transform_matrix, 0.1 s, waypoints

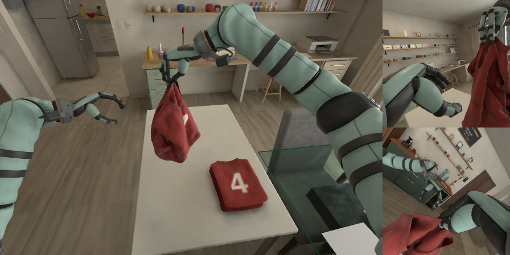R 530 -13 535, 8 33 -94, 24 91 34, 0, tips 10 35 104, 18 37 104, 3 42 106. L 546 148 440, 1 -77 -64, -84 33 -42, 42, tips 13 -12 104, 17 -67 105, 3 -67 105. Base. Head -8 38. Camera 91 -11 737, 76 -11 -64, -14 -99 0
right matrix: -0.966 0.242 0.085 0.530 0.257 0.908 0.330 -0.013 0.003 0.341 -0.940 0.535; gripper: 0.000; thumb: 0.010 0.035 0.104; index: 0.018 0.037 0.104; middle: 0.003 0.042 0.106
left matrix: -0.535 -0.845 0.013 0.546 -0.545 0.334 -0.769 0.148 0.645 -0.418 -0.639 0.440; gripper: 0.042; thumb: 0.013 -0.012 0.104; index: 0.017 -0.067 0.105; middle: 0.003 -0.067 0.105
base: 0.000 0.000 0.000
head: -0.139 0.665

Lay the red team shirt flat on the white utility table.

right matrix: -0.965 0.249 0.086 0.541 0.263 0.906 0.330 -0.013 0.004 0.341 -0.940 0.539; thumb: 0.019 0.073 0.077; index: 0.013 0.013 0.087; middle: 0.005 0.026 0.096
left matrix: -0.446 -0.895 0.008 0.546 -0.565 0.275 -0.778 0.135 0.694 -0.351 -0.628 0.453; gripper: 0.043; thumb: 0.013 -0.011 0.104; index: 0.017 -0.068 0.105; middle: 0.003 -0.068 0.105
base: 0.000 0.001 0.000
head: -0.147 0.672
